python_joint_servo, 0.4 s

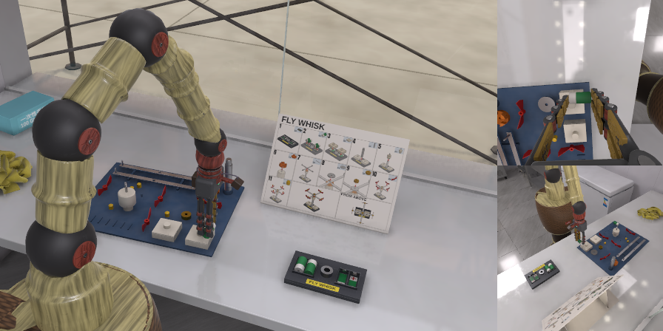R joints 10 14 36 101 2 29 -107, 517 -82 102, 1 1 -100, -100 -9 -1, 48. Torso joints 261. Base. Camera -560 -587 1094, 78 29 -55, 37 -93 4
arm.servo_j([0.176, 0.239, 0.627, 1.768, 0.031, 0.500, -1.863])
arm.gripper.move(0.048)
torso.move(0.261)
base.move(0.000, 0.000, 0.000)

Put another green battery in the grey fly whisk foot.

arm.servo_j([0.361, 0.313, 0.601, 1.677, 0.007, 0.544, -2.018])
arm.gripper.move(0.040)
